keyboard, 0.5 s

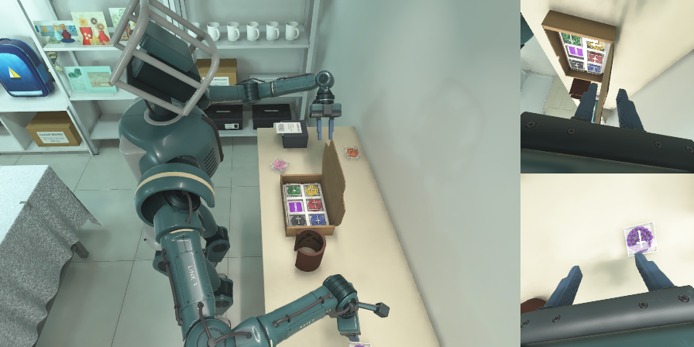R 249 866 272, 35 93 3, -5 5 -100, 81. L 249 753 893, 2 75 -66, 100 -1 2, 30. Base. Camera 960, 0 73 68, 100 0 0

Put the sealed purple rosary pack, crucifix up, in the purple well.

R> d17 f23 s52 k3 e1
